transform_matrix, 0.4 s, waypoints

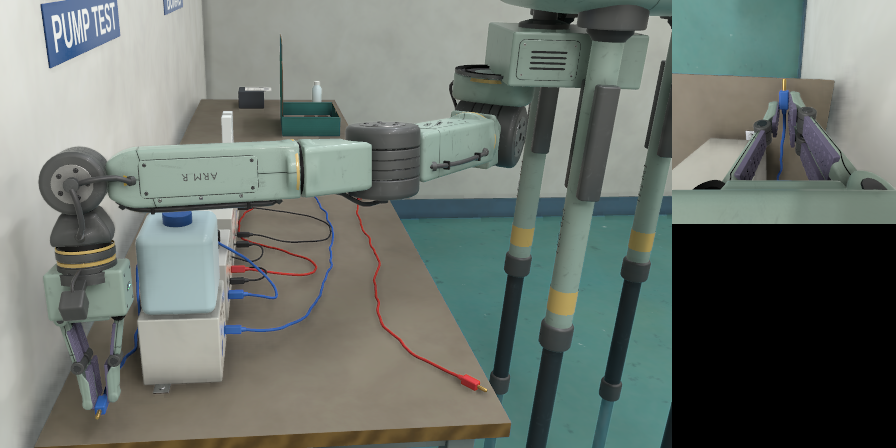R 743 470 51, -6 15 -99, 98 17 -3, 11. Base. Camera 458 1096 512, 2 -93 -36, -100 -3 2
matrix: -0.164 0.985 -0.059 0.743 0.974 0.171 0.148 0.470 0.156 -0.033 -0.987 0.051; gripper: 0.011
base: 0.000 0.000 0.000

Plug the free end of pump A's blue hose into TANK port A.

matrix: -0.064 0.998 -0.014 0.770 0.986 0.066 0.155 0.421 0.156 -0.004 -0.988 0.128; gripper: 0.000
